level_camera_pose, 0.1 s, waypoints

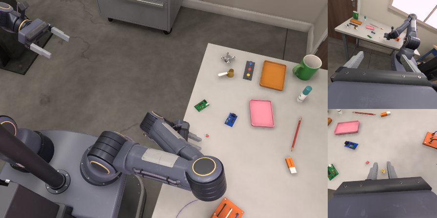R 118 999 404, 76 64 -8, -10 -1 -100, 26. L -403 768 701, 86 32 -39, -31 -27 -91, 110. Camera 1055, -1 87 49, 100 1 0
R530750351576564492490499400026 L399692425586532461469473409110

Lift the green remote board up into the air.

R530750352576564492490499401056
